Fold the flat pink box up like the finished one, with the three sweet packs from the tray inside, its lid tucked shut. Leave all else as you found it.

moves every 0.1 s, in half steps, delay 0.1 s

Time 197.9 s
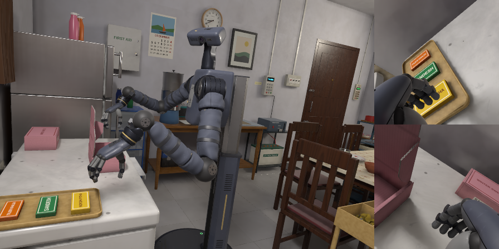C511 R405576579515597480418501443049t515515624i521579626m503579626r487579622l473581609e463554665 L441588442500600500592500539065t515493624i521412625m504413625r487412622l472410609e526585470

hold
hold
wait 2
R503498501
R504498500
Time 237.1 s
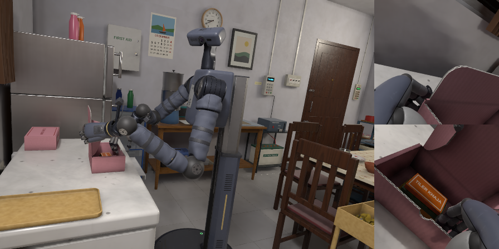C511 R429593536500600501416500446038t515520624i521572626m503574626r487574622l473576609e454567627 L407566498463542583591499542041t515494624i521439626m504438626r488440622l473438609e514588481

R508410490488502507500 Lt502472497i499509497m500507498r500504498
R510408486482506509500i500501500 L501500502t503466494i499513495m501509497r500505498
R512406481479506508500e482482476 Lt502478496i500513495r500506498
R507406477478506507500e470462479 Lt501485496i499517494m501510498r500502500l500506500
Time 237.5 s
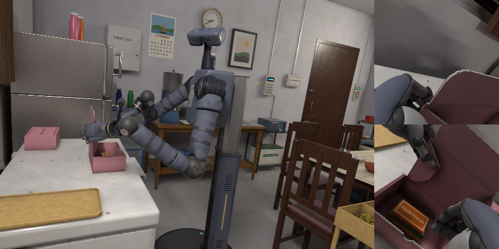C511 R430572534494599491415490449038t515520624i521573625m504573625r487574622l473576609e450563623 L407566498462542583591500542013t516473622i520445623m504444623r488444621l473443609e515588482

R496408474479504504500e455436488 Lt500488497i499517495m500509499r500501500l499508500
R481414470482504497500e450424489 Lt500487496i500517494m500509499l500507500
R469418465482504495500e456420483 Lt501482494i501518494m500509498r500501500
R462418462484504493500e468436475 Lt502478493m500510497
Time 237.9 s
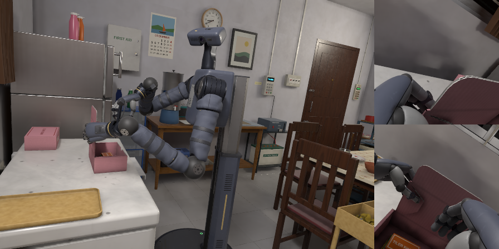C511 R429552527491597476413480454038t515520624i521573625m504573625r487574622l473576609e441550619 L407566498462542583591500542004t516470623i519452623m504451624r488447620l472450609e515588482

R453430456487504491500e479456463 Lt502476492i499517492
R444448448491502489500e487466454 Lr500501500
R433470443494502487500e492470450
R424494439499502487500 Lt501474491i498514493
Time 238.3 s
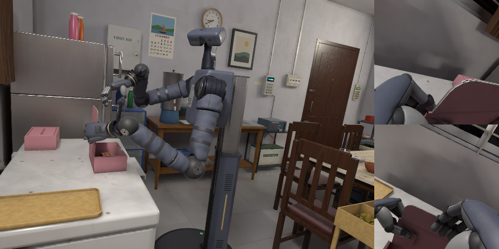C511 R419536517497594467411482458038t515520624i521573625m504573625r487574622l473576609e436539611 L407566498462542583591500542003t516472624i521455624m502454625r488448620l473451609e515588481

R421508439503500486500
R420512437503500486500e492444450 Lm503508495r500501500
R427518440504500483500e491426456
R435526449505500482500e499430449
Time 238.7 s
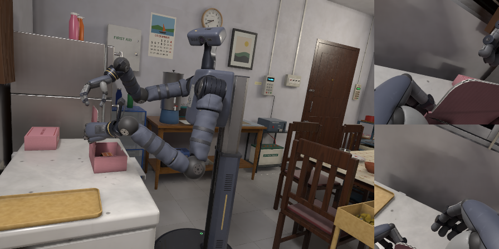C511 R403536502508595469409494458038t515520624i521573625m504573625r487574622l473576609e435529599 L407566498462542583591501542003t515472624i521454624m502454625r487448621l473451609e515588482

R455540467505500482500e503452460
R486554490507502484500e501476487 Lm503510494r501502500
R502548503505502490500e499492506
R503522505
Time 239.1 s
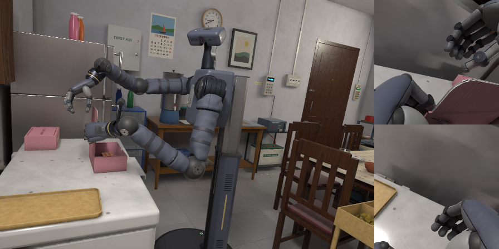C511 R394545495521594473409509458038t515520624i521573625m504573625r487574622l473576609e435518591 L407566498462542583591500542003t515472624i521454624m503454624r488449621l473451609e515588482

hold
R500500500500500500500
Lt500474491i498513493m502511493r500501499
R507500503501498497500
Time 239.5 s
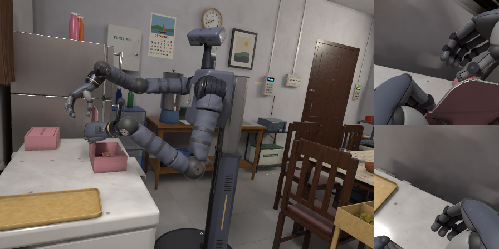C511 R395547495523594474409511459038t515520624i521573625m504573625r487574622l473576609e435518592 L407566498462542583591500542003t515472624i521454624m503454624r488450621l473451609e515588481

R520500509502496496500e494486513
R529500512502496496500e491476522 Li497512494
R530498514502496496500e493480526
R531498516e493484526
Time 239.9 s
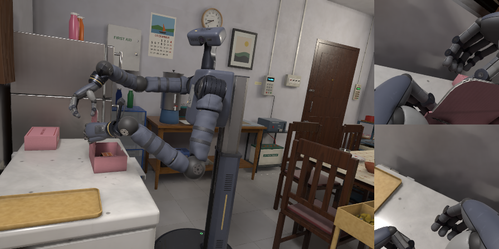C511 R400547497526594476411513457037t515521624i521573625m504573625r487574622l473576609e434515595 L407566498462542583591500542003t516472624i522454624m505454624r488451620l473451609e515588481

R531498516
R533504515 Li497510495m500512492
R532508513501500497500
R529514512t499495500
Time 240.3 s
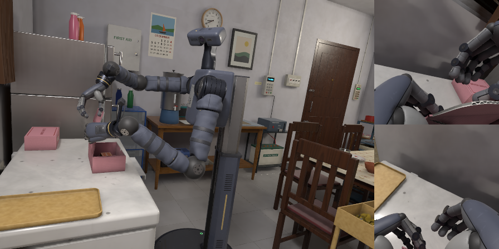C511 R406547501527593476411514456033t515525624i521573625m504573625r487574622l473576609e432514601 L408566499463542583591500541004t514474624i521456623m505454624r488451620l473451609e516589482

R527518513t499492501 Lt502472491i499507497l501502499
R526524512t499489502
R524530511t499487502 Lt504471491i499505498
R521536511499498503500t499486502 Lt504471490i499503498l500501500
